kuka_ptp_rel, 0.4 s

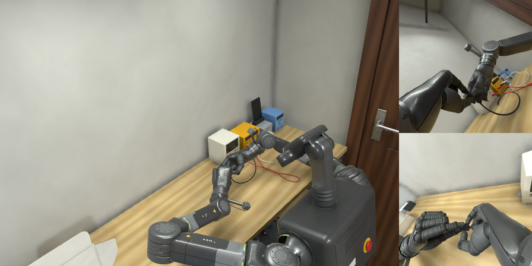R joints 63 45 -37 107 90 -62 64, 523 -83 107, -27 86 -44, 95 17 -24, 10, tips 17 30 106, 17 65 108, 7 43 74, -10 40 66, -21 39 59. L joints 108 34 -114 117 -47 -41 130, 522 -77 124, 56 -68 -47, -21 42 -88, 0, tips 15 -37 124, 16 -56 126, 7 -45 63, -10 -42 56, -22 -42 51. Torso joints 160. Base. Camera -257 757 1012, 64 -57 -52, -70 -71 -7

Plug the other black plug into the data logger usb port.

R: PTP_REL {A1 -0.36, A2 0.02, A3 0.09, A4 -0.08, A5 0.12, A6 0.43, A7 -0.26}
R: GRIP(7.4)
R: SET_thumb({thumb_x 0.0, thumb_y 3.3, thumb_z 0.4})
L: SET_thumb({thumb_x -1.0, thumb_y 0.9, thumb_z 0.0})
